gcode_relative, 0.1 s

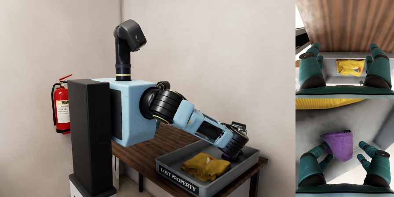R 654 -170 45, 44 36 -82, 6 90 43, 68, tips 19 -43 131, 19 41 131, -19 41 131, -19 -40 131. L 412 128 192, 0 -4 -100, 100 1 0, 112, tips 18 66 131, 19 -66 131, -19 -66 131, -19 66 131. Base. Camera -401 -703 562, 63 76 -18, 77 -64 0

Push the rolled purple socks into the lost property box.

T1 G91 G1 X-0.1 Y-1.3 Z0.1 A-0.7 B0.2 C0.0 S72.4
T1 M100 (index) 0.0 -0.9 -0.4
